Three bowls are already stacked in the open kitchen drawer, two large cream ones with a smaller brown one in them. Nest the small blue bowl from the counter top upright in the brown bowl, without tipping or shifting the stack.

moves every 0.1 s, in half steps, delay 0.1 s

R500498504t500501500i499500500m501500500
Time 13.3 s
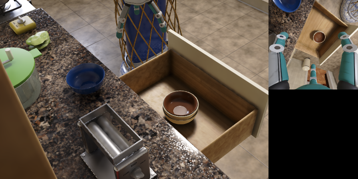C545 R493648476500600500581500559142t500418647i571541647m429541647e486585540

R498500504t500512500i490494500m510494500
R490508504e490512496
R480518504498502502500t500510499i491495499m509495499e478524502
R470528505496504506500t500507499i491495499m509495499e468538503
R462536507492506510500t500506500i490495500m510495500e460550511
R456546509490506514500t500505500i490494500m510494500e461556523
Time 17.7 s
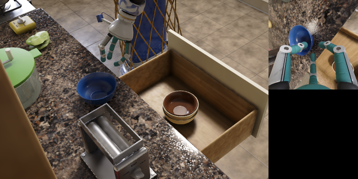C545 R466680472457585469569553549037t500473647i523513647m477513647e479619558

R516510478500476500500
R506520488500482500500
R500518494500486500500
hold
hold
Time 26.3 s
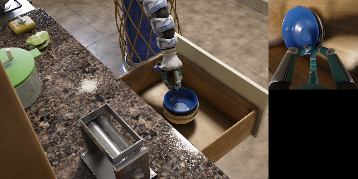C545 R525747498512585449470552580000t500489646i504504645m493504646e488653583

hold
R498498502502498500500t500511494i488492491m514492491
Rt500499500i499500500m501500500
Rt500498500i502501500m498501500
R500496504t500496500i504502500m496502500
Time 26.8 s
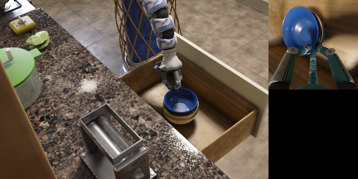C545 R525747498513586450470551581004t500486647i505504645m492504646e488653583

Rt500493499i508505500m493505500
Rt500493500i509504501m492505501
Rt500498500
R500496502t500497500i508504501m491505501
R500488504i508504501m491505501
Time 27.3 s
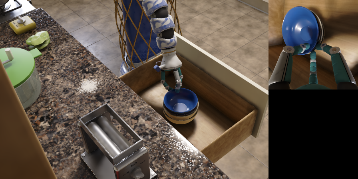C545 R525747498513586450470551580021t500480646i515509646m484509646e487653583

R498476508t500497500i508504501m494504500
R498454514i504502500m499501500
R498434518i501500500m501499500
R498410518500500500500i499499500m502499500
R500390516
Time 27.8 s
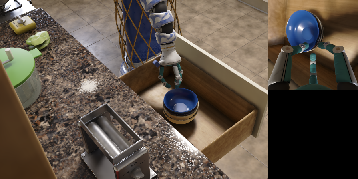C545 R524740500513586450470551580032t500477646i521512646m479512647e483650584

R498386514
R500390512
R500408510e470454497
R500426504e480474506
R502452502e490492508
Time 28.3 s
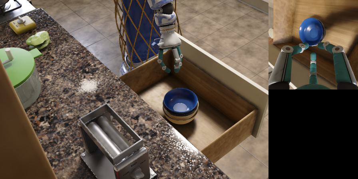C545 R524720502512586450470551580030t500477646i520512646m480512646e473638583

hold
hold
hold
hold
hold
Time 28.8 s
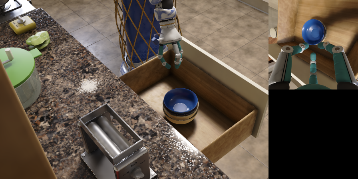C545 R524716502513586450470551580030t500477646i520512646m480512646e472637584

hold
hold
hold
hold
hold
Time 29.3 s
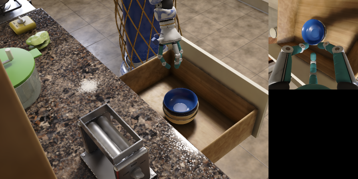C545 R524716502513586450470551580030t500477646i520512646m480512646e472637584

done
